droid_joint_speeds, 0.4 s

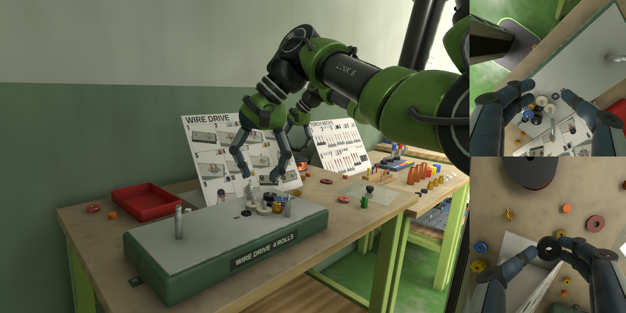R joints 33 -1 105 29 -76 132, 465 -411 129, 1 0 -100, -97 -24 -1, 28, tips 0 -23 145, 12 23 146, -12 23 147. L joints -33 -31 140 -34 -88 -124, 288 157 193, 0 0 -100, 88 47 0, 37, tips 0 28 145, 12 -26 147, -12 -26 147. Torso joints 787. Base. Camera 3 641 360, 57 -79 -24, -81 -59 3

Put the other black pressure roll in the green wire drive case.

[-0.27, -0.40, 0.49, 0.07, -0.16, -0.10, 0.89, 0.000, 0.000, 0.000, 0.000, 0.000, 0.000, 0.000, 0.000, 0.000, 0.00, -0.01, 0.01, 0.00, 0.00, 0.00, 0.70, 0.000, 0.000, 0.000, 0.000, 0.000, 0.000, 0.000, 0.000, 0.000, 0.000, 0.000, 0.000, 0.000]
